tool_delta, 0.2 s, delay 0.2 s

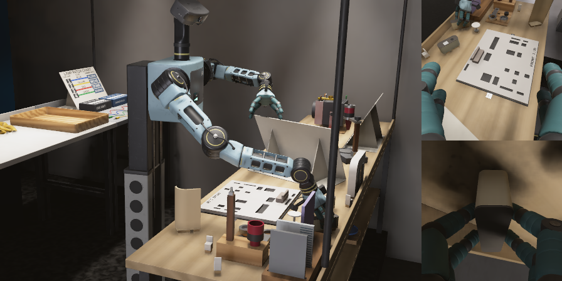R 408 737 1753, 43 89 17, -36 0 93, 24, tips 19 -19 132, 19 21 131, -19 20 131, -19 -21 131. L 249 469 2300, -5 53 -85, -100 0 6, 112, tips 19 66 131, 19 -66 131, -19 -66 131, -19 66 131. Base. Camera 743, 0 25 97, 100 -2 0

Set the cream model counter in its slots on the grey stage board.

R495501489499500497482t500517493i500474489m500474489r500524490 L500500500500500500500 B500500500
